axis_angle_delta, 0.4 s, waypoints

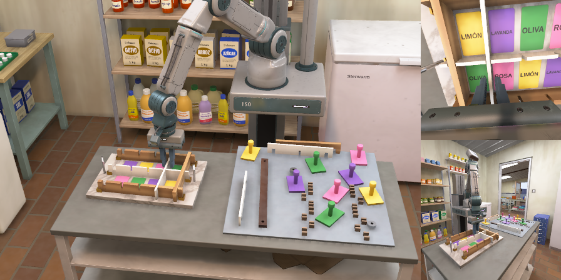R 498 -295 48, 0 0 -100, -4 -100 0, 15. Base. Camera 1835 69 1009, -83 -14 -54, -14 99 -3

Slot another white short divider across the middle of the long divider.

position: 0.1 0.1 1.4
base: 0.0 0.0 0.0
